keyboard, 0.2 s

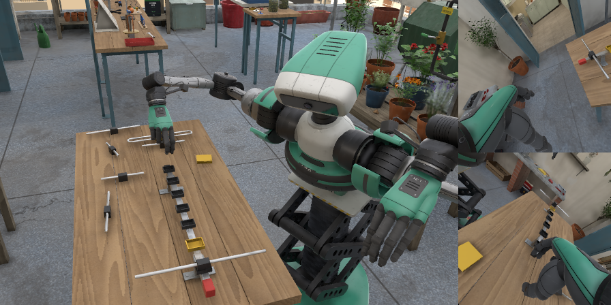R -194 659 1161, 0 100 -2, 33 -1 -94, 59, tips 15 9 124, 24 84 125, 6 84 125, -10 40 66, -21 39 60. L 305 494 544, 0 100 0, 75 0 66, 96, tips 15 12 123, 21 -106 124, 4 -106 125, -13 -107 122, -28 -104 102. Base. Camera 758, 1 51 86, 100 -3 0

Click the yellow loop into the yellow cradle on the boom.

R> a16 f5 w55
